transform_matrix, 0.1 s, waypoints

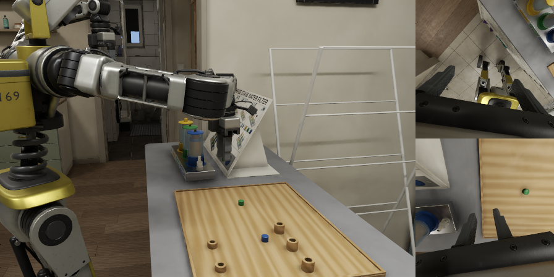R 413 -329 118, 0 0 -100, -39 -92 0, 32. L 320 180 361, 0 0 -100, 0 -100 0, 110. Base. Camera -294 -958 414, 69 68 -25, 70 -71 0
right matrix: 0.922 -0.388 0.001 0.413 -0.388 -0.922 0.001 -0.329 0.001 -0.002 -1.000 0.118; gripper: 0.032
left matrix: 1.000 0.000 0.000 0.320 0.000 -1.000 -0.001 0.180 0.000 0.001 -1.000 0.361; gripper: 0.110
base: 0.000 0.000 0.000

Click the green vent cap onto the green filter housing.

right matrix: 0.877 -0.481 -0.002 0.377 -0.481 -0.877 -0.002 -0.406 0.000 0.003 -1.000 0.068
left matrix: 1.000 0.000 0.000 0.321 0.000 -1.000 0.000 0.180 0.000 0.000 -1.000 0.361
